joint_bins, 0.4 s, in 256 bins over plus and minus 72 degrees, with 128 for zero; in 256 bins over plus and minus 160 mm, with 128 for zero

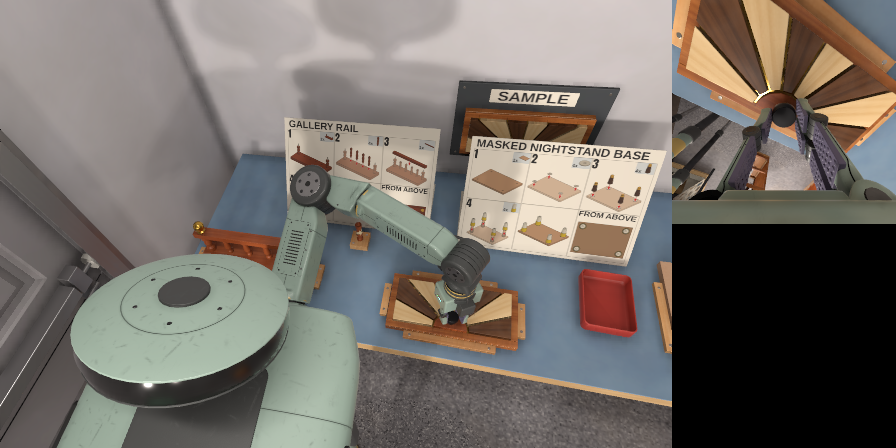R joints 0 111 77 120 67 90 -149, 399 -356 71, 1 0 -100, 45 -90 1, 30. Torso joints 610. Base. Camera -42 -269 1047, 56 19 -81, 17 -98 -12

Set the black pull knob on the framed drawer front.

128 128 128 127 128 128 129 0 128 128 128 128
